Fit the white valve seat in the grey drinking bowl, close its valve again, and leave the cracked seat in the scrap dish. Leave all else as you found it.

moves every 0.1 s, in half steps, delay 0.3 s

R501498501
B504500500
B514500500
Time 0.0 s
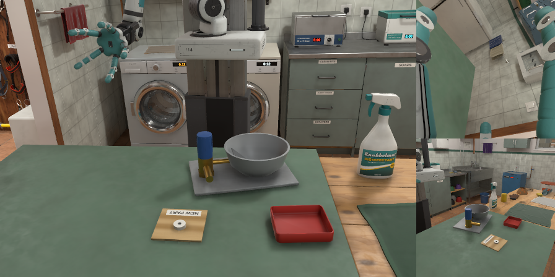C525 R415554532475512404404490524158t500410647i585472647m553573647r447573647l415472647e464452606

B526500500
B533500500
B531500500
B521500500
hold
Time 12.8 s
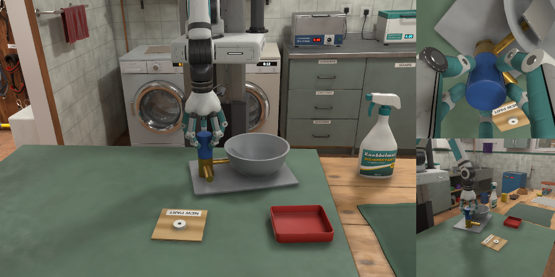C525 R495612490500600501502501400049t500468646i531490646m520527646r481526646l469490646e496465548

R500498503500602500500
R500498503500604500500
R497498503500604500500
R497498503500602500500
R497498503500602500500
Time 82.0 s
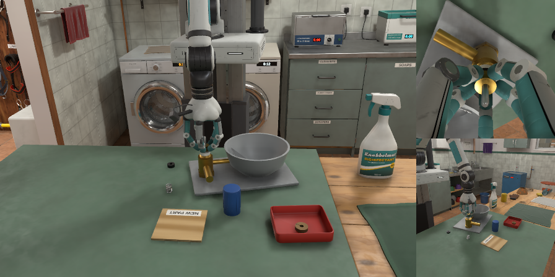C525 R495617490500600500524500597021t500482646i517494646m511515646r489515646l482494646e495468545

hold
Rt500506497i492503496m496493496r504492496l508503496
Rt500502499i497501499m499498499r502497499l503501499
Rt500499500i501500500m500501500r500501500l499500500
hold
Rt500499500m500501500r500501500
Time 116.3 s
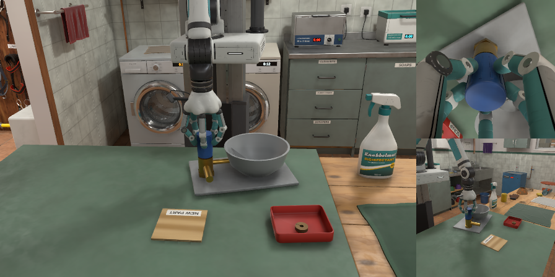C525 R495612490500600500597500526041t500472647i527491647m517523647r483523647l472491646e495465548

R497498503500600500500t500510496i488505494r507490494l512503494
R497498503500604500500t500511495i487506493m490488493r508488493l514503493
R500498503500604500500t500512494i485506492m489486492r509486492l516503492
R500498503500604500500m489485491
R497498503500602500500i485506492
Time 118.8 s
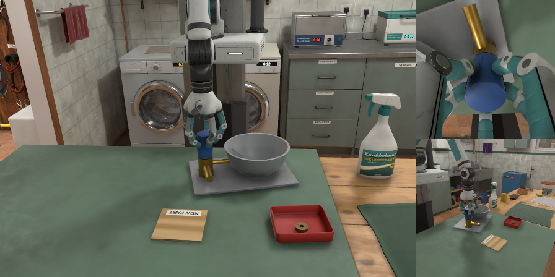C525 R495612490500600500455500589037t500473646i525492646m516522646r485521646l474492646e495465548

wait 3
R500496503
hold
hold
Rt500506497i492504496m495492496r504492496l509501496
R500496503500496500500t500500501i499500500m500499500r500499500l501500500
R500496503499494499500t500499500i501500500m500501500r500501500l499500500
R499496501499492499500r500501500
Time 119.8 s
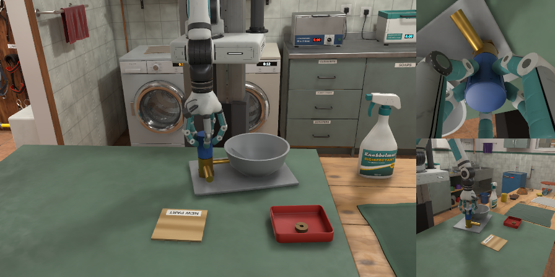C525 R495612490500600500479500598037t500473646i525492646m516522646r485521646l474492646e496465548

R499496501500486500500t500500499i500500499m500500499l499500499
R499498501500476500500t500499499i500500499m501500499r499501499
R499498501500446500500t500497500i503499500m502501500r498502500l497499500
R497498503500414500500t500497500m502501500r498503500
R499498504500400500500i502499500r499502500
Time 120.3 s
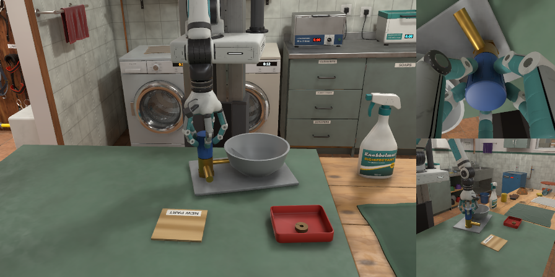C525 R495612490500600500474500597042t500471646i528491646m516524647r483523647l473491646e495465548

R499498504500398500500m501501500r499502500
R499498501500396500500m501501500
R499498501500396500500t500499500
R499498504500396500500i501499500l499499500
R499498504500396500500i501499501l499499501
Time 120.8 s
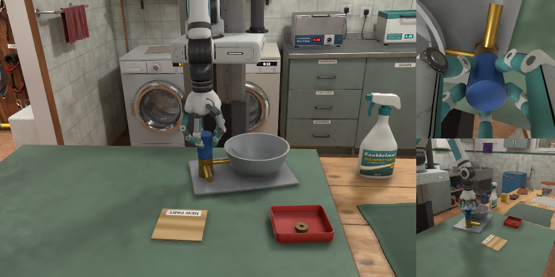C525 R495612490500600500414500551048t500468646i530491646m519526646r481526646l470491646e496465548

R499498501500398500500
R499498501500398500500
R499498501500396500500
R499498501500396500500
R497498503500396500500
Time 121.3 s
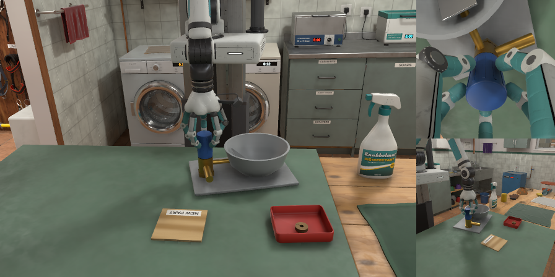C525 R495612490500600500410500456050t500467646i531490647m519526646r481527646l469490647e496465548

R499500504500396500500
R500498503500398500500
R499498501500398500500
R499498501500396500500
R497498503500396500500
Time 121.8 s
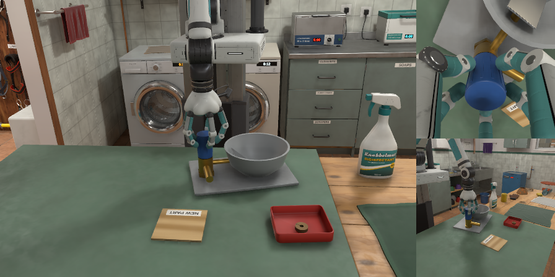C525 R495612490500600500487500401050t500467646i531489647m519526646r481527646l469490647e496465548

R499498504500396500500
R499498504500396500500
R499498501500398500500
R499498501500398500500
R499498501500396500500
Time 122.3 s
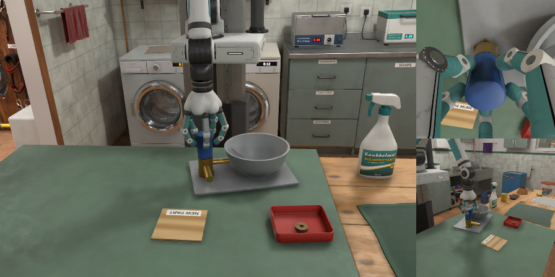C525 R495612490500600500575500434050t500467646i531489647m519526646r481527646l469490647e496465548

R499498504500404500500
R499498504500440500500
R499498501
hold
hold
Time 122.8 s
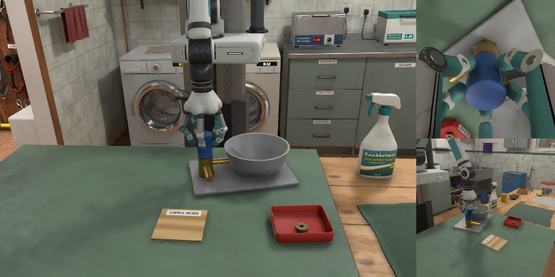C525 R495612490500600500597500523050t500467646i531489647m519526646r481527646l469490647e496465548

hold
hold
R499500504
hold
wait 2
Rt500502501i496502500m498498500r502497500l504501500
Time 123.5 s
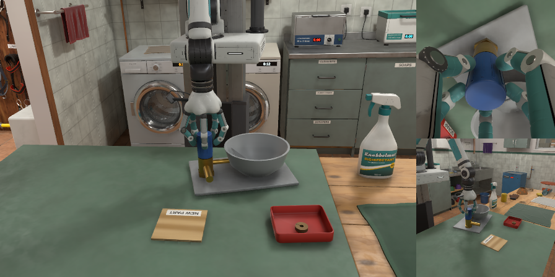C525 R495612490500600500595500532050t500467646i531489647m519526646r481527646l469490647e496465548

R497498503500504500500t500504501i495502500m497496500r503496500l505502500
R497498503500506500500t500504500i495502500l505502500
R499498501499508499500t500506500i495502500m497496500r503496500l505502500
R499498501499514499500t500503499i496501498m498497499r502497499l504501498
R499498504500524500500t500507497i490503495m494492496r506492496l511503495
R500500503500554500500t500511494i484505492m490487492r509487492l516504492
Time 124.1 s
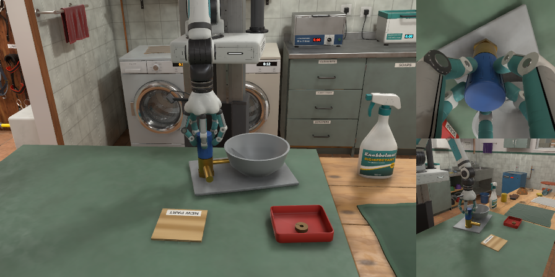C525 R495612490500600500596500529042t500471647i527491647m517523647r483523647l472491647e496465548

R500498503500584500500
R497498503500600500500t500511495l516504492
R497498503500604500500i484506491m489488492r509487492l518505491
R497496503500604500500t500512495i484506492
R500496503500604500500
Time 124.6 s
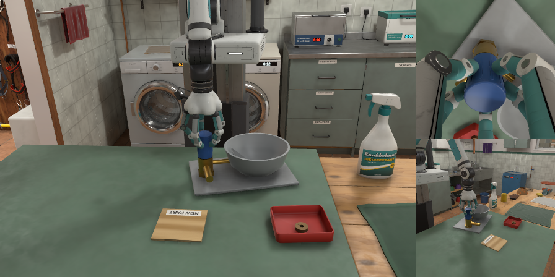C525 R495612490500600500599500489038t500473646i525491646m516521646r484522646l474492646e496465548

R500496503500604500500t500511495l518504491
R497496503500602500500
R497496503500602500500
R499496504500604500500
R499496504500604500500
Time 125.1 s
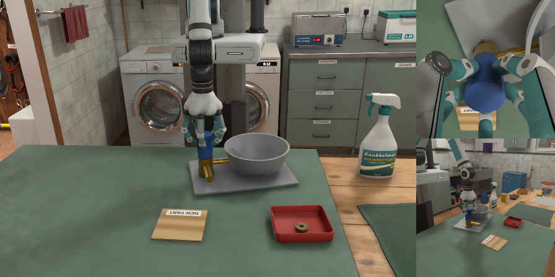C525 R495612490500600500537500407038t500473646i525492646m516522646r484522646l474492646e496465548

R499496504500604500500
R499496504499604499500
R499496504499602499500
R499496504500602500500
R499496504500604500500
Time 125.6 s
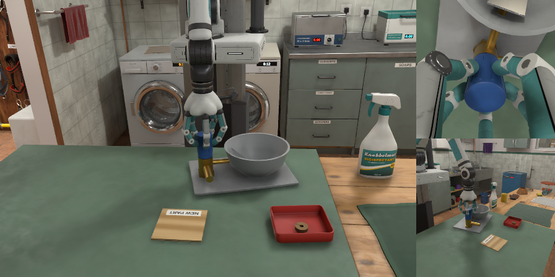C525 R495612490500600500443500418038t500473646i525492646m516522646r484522646l474492646e496465548

R499496504500604500500
R499496504500604500500
R499496504500604500500
R499496504500604500500
R499496504499604499500
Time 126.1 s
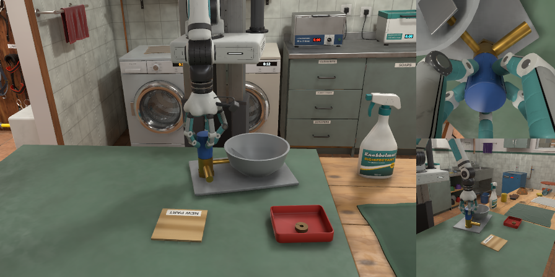C525 R495613490500600500400500491038t500473646i525492646m516522646r484522646l474492646e496465548

R499496504499604499500
R500496503500602500500
R500496503500596500500
R500496503500560500500i484506492m488487492l517503492
R500496503500522500500
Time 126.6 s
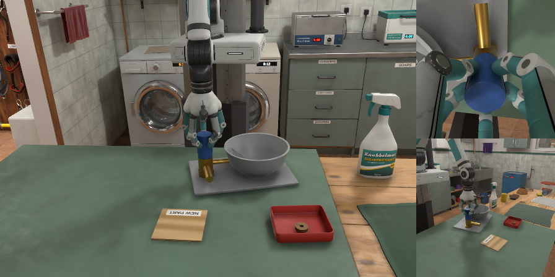C525 R495613490500600500437500578038t500473646i525492646m516522646r484522645l474492646e495465548

hold
hold
R500496503500496500500t500509496i488505494m491490494r507490495l513503494
R500496503500494500500t500503498i496502498m497497498r503497498l505501498
R500496503500492500500t500499500i500499500m501500500r500501500l499500500
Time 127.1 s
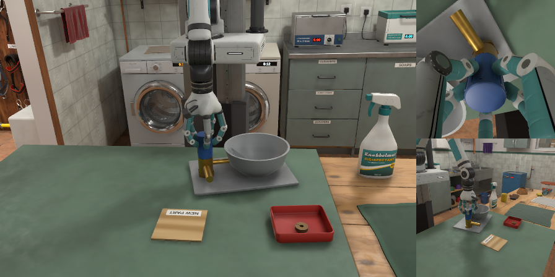C525 R495613490500600500479500598038t500473646i525492646m516522646r484522645l474492646e495465548

R500496503499490499500i500499500
R500498503499486499500i500499500m500501500r500501500l499500500
R500498503500476500500t500499500i500500499m500501500r499501500
R499498501500444500500t500497500i502499500m501502500r498502500l497499500
R499498501500412500500
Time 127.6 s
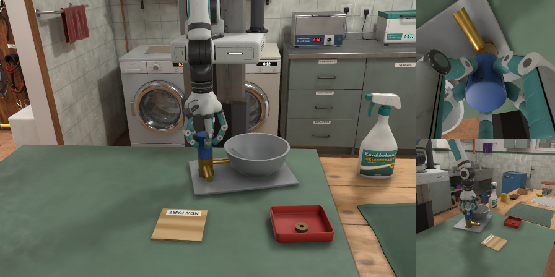C525 R495612490500600500473500596041t500471646i527491647m517523646r484523646l473491646e496465548

R497498503500398500500i502499500
R499498504500396500500
R497498503500396500500m501501500r499501500
R499498501500396500500i501500500l499499500
R499498501500396500500t500499500m501501500
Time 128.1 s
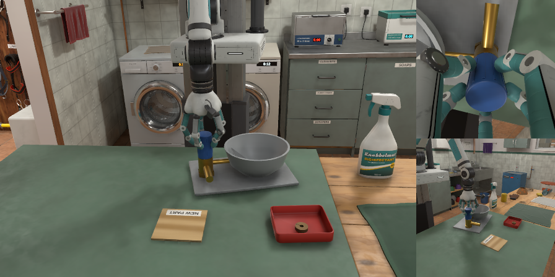C525 R495612490500600500418500557047t500468646i530490646m518525646r482525646l470491646e496465548

R500498503500394500500
R499498504500394500500m500501500r500501500
R497498503500396500500
R499498501500396500500
R499498501500394500500
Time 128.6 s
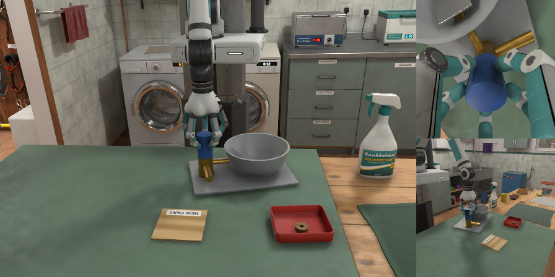C525 R495612490500600500408500462049t500467646i531490646m519526646r481526646l469490646e496465548

R499498501500394500500
R497498503500396500500
R499498504500396500500
R500498503500396500500
R499498501500396500500
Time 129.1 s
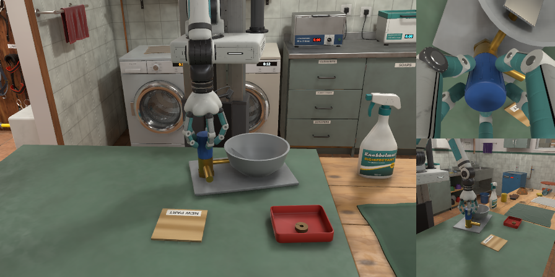C525 R495612490500600500482500402050t500467646i531490646m519527646r481527646l469490646e496465548

R499498501500394500500
R497498503500394500500
R497498503500396500500
R500498503500396500500
R500498503500396500500
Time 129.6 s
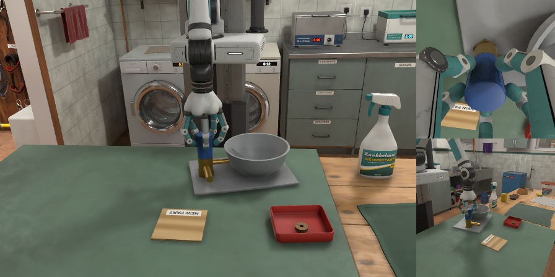C525 R495612490500600500573500431050t500467646i531490646m519527646r481527646l469490646e496465548

R499498501500394500500
R497498503500402500500
R497498503500440500500
hold
R500498503499496499500
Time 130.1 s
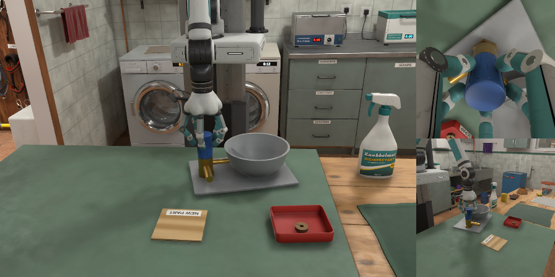C525 R495612490500600500597500523050t500467646i531490646m519527646r481527646l469490646e496465548

hold
hold
R497498503499504501500t500501500i499500500m500499500l501501500
Rt500505500i496501500m498496500r502497500l504502500
R499498501500506500500
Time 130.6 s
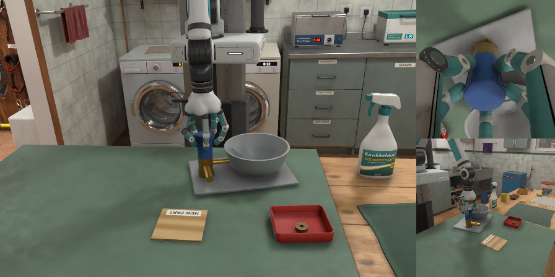C525 R495612490500600500592500540050t500467646i531490646m519527646r481527646l469490646e495465548

R499498501500510500500t500505500i496501500m497497500l504501500
R499500501500514500500t500499500i496501500m497497500r502497500l505501500
R500498503500522500500t500499500m497497500r502497501
R500498503500552500500i500501500m500501500l500499500
R499500501500586500500t500505498i494502497m496496497r502496498l506502497
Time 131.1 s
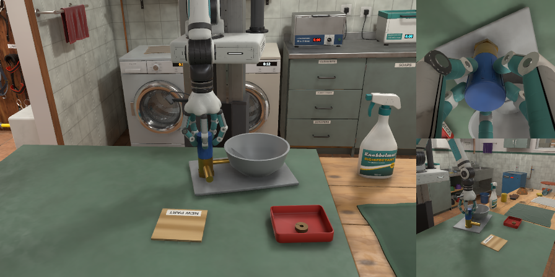C525 R495612490500600500594501534042t500471647i527491647m517523646r483524646l472491647e496465548

R497500503500600500500t500513495i484506492m490487492r508488492l517505492
R497498503500602500500t500519491i475509486m485479486r514481486l526508486
R497498503499602499500t500519491i474509485m484478486r515479486l527508485
R500498503499602499500
R500496503500602500500m483479486l527506485
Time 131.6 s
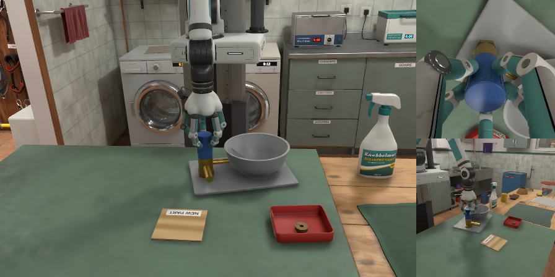C525 R495613490499600500595501468038t500473646i525491646m516521646r484522646l474492646e496465548

R499496501500602500500m483480486
R497498503500602500500t500517491
R497498503499604499500
R499496504499604499500
R499496504500602500500
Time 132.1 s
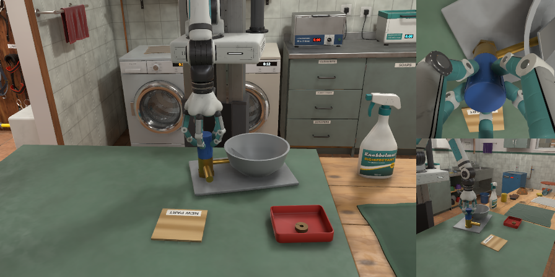C525 R495613490499600500528501404037t500473646i524492646m516521646r485522646l474493646e496465547

R499498504500602500500
R499498504500602500500
R499496504500602500500
R499496504500602500500
R499498504500594500500
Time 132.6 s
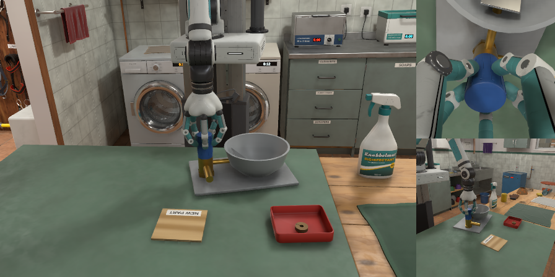C525 R495613490500600500444500417037t500474646i524492646m516521646r485522646l474493646e496465547

R499496504500570500500
R499496504500548500500i476509485m482480485
R499496504500538500500
R499496504500536500500i476510485l527504484
R499496504500538500500
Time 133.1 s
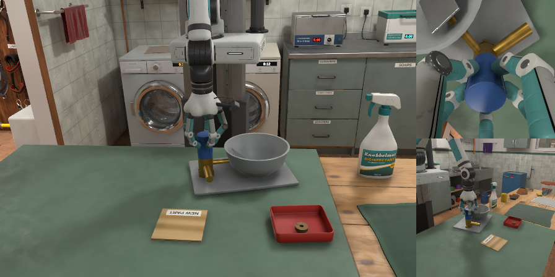C525 R495613490500600501401500489037t500474646i524491646m516521646r485522646l474493646e496466547

R499496504500538500500m480482486r513479487l527504485
R499496504500538500500
R499496504500538500500i476512485m479482485r512479487l527503485
R500496503500538500500
R500496503500536500500i477516485m477484485r509477487l528499485
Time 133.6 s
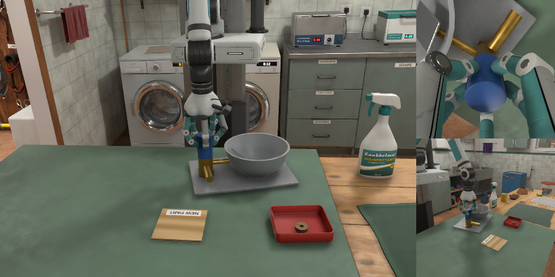C525 R495613490500600500404500527037t500474646i524491646m517520646r486522646l474494646e495465547

R499496504500526500500i478518485m476484485r506476488l529496485
R499496504500520500500i478520485m474485484r504475488l529493485
R499496501500518500500i479522485m473486484r503474488l529491485
R499496501500518500500i480524485m472487484r501474488l530489485
R497498503500498500500i480525485r500473488l530487485
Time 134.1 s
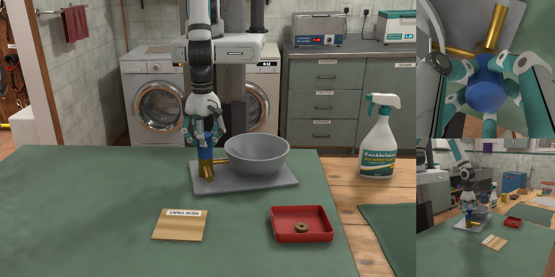C525 R495613490500600500414500551037t500474645i523486646m520518646r491524645l474499645e496465547

R497498503500494500500i481527484m471488484l531486484
Rr500472487l531485484
R500498503
Rr499472487
Rt500514494i483522488m479487488r500477491l526490488
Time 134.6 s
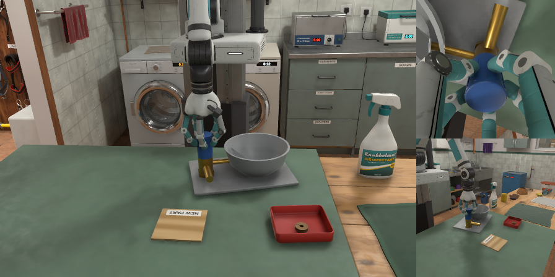C525 R495613490500600500414500551036t500473645i523487646m517520646r490524645l474498646e495465547

Rt500505498i493509497m492495497r501492498l511496497
R500496503t500499500i501500500m501500500r500501500l500499500
Rl500499500
R499496501m499501499r499500499l499499499
R497494503t500499499i501501499m499501499
R497494503t500497500i502501500m500502500r498501500l498498500
Rt500493500i508500500m502506500r493504500l493495500
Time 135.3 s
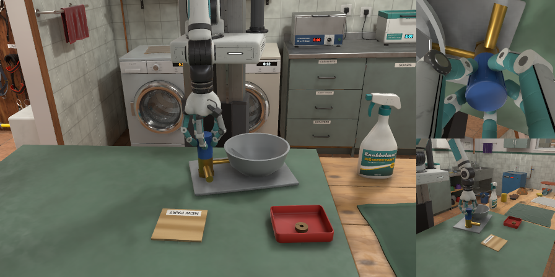C525 R495613490500600500415500553041t500472646i525485646m520521646r490526646l472498646e496465548

R499492501t500490501i513500501m504509501r489507501l490492501
R499478501t500488501i514500501m506511501r489508501l489492501
R500458503t500488500i513500500m506511500r490509500l489493500
R499438504497500500500t500488500i511499500m507511500r491509500l490494500
R499422504493500499500t500489500i510498500m506510500r492509500l490495500
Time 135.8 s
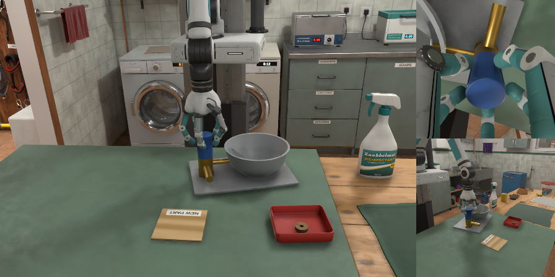C525 R495611490500600500416500554056t500463646i534486647m522528646r481531646l464492646e496465548

R497420506483500500500t500494500i507498500
R497424508475500500500
R498428516470500501500
R498430524470500501500
R500440531472500500500
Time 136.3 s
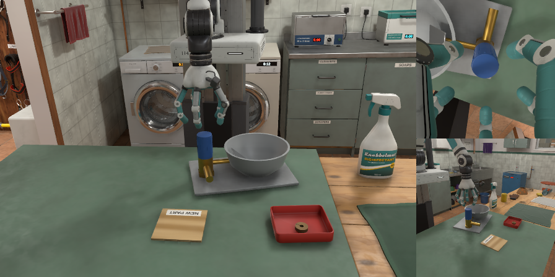C525 R495595490500600493416504554087t500448646i548484647m530541647r470542646l452484647e496455561

R498454533477500500500
R498474521487500499500
R499490507
R497498500500500500500
hold
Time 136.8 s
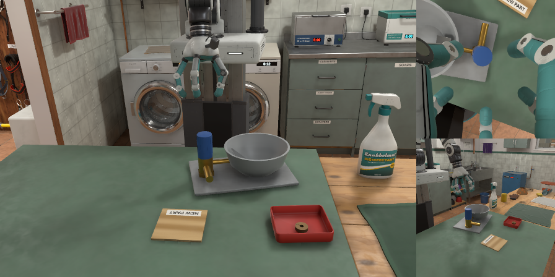C525 R495577497499594466416518551089t500447646i550484647m531543647r469543646l450484647e496445586

hold
hold
hold
hold
hold
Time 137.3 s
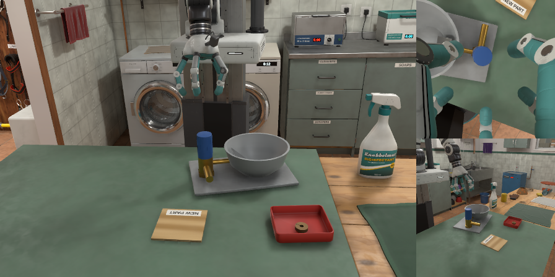C525 R495577497500594466416518551090t500447646i550484647m531543647r469543646l450484647e496444589

hold
hold
hold
hold
hold
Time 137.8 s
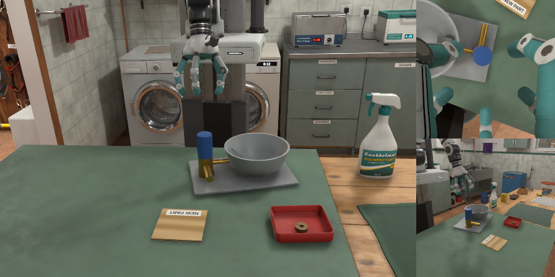C525 R495577497500594466416518551090t500447646i550484647m531543647r469543646l450484647e496444589

done
